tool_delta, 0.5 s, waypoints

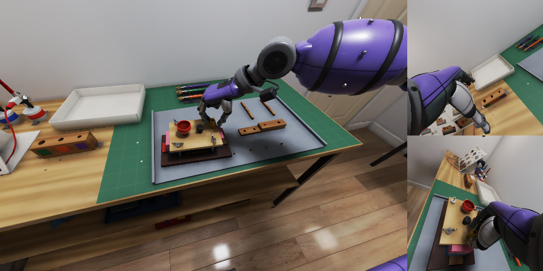R 30 300 333, -6 100 3, -96 -7 27, 24, tips 15 27 125, 24 66 125, 6 66 125, -10 40 66. L -433 90 200, 0 100 0, 24 0 -97, 96, tips 15 12 123, 21 -106 124, 4 -106 125, -13 -107 122. Base. Head -14 48. Camera 418, 0 74 67, 100 0 0

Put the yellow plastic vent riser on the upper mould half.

R474459462500501501501t500500500i500500500m500500500r500500500 L500500500 B500500500
